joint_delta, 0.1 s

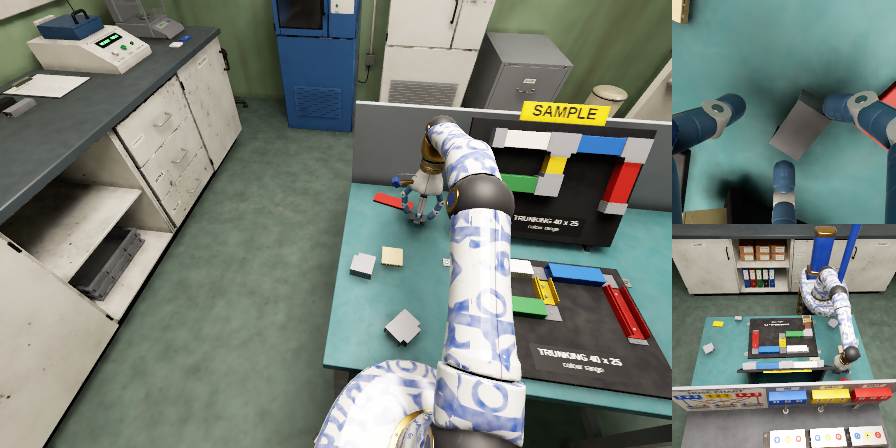R joints 5 63 10 46 -7 84 15, 638 -4 903, -22 3 -97, 95 -21 -22, 62, tips 0 -39 147, 34 20 146, -34 20 147. Torso joints 532. Base. Camera 17 161 1553, 65 8 -76, 12 -99 0

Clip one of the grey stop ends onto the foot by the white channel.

R500501500500500499500492t500505500i495498501m506496500
